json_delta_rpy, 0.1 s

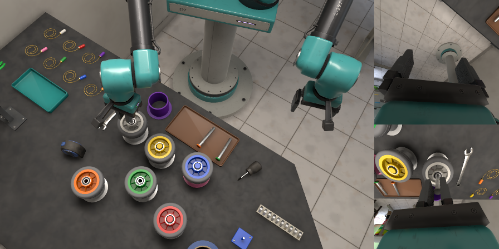R 794 -166 169, 8 -2 -100, -16 -99 1, 17. L 642 374 198, 0 0 -100, 0 -100 0, 94. Camera 1170 122 1032, -41 -10 -91, -26 97 1

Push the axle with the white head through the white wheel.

{"right": {"position": {"x": 0.2, "y": 0.0, "z": -10.8}, "grip": 0.11}}
